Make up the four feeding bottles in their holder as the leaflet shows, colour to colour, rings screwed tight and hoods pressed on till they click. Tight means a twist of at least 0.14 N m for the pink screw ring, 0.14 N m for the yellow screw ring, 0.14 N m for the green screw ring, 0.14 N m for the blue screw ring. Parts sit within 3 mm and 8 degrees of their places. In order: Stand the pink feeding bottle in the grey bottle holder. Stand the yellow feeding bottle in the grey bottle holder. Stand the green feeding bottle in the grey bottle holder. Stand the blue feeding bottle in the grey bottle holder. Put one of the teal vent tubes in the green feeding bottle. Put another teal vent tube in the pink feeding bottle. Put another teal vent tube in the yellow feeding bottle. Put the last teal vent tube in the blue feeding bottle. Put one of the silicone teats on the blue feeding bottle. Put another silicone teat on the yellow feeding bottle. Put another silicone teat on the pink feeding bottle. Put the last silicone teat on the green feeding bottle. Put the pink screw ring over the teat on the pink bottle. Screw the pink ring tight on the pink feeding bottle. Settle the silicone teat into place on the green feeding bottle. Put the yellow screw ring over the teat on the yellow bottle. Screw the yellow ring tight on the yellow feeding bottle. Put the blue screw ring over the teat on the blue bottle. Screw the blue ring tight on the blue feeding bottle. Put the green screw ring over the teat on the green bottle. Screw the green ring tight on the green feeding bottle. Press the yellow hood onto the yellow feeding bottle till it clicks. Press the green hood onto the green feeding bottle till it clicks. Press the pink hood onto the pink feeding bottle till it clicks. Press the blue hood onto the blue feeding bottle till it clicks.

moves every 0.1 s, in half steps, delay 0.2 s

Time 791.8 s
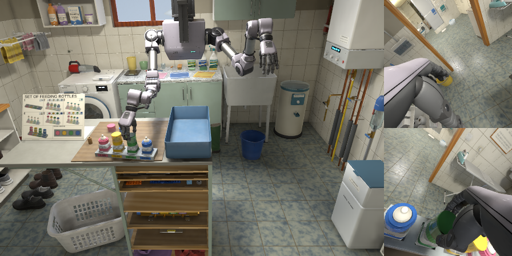C528 R412682568500600499464499407046t515515624i523576625m505576625r488543556l472541551e433644671 L591598586500600500502500600096t515512623i526395624m505394625r484394622l460398603e581615656

R500500500t500499500i500501500m500501500
R500500500
Ri500501500m500501500
Rt500500499i500501500m500501500
Rt500496500i500505500m500505500
R500498500i500504500m500505500r500499503l500499502
R499482502t500495500i501506500m500507500r500499505l500499504
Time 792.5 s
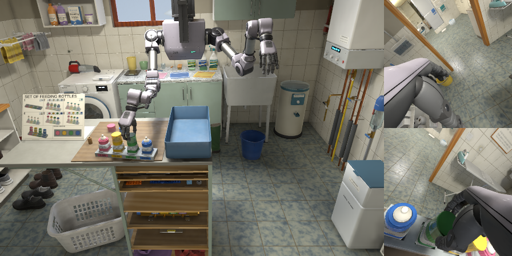C528 R412682568500600500464500407053t515511624i523579626m505580625r488543556l472541551e433644671 L591598586500600500502500600096t515512623i526395624m505394625r484394622l460398603e581615656

R495462506t500496500i501507500m500507500r500499505l500499505
R482442524i500505499m500505500r500499505l500499505
R468438546t500499500m500501500r500499505l500499504
R452466572500500500500r500499504l500499503
R440500591l500499502
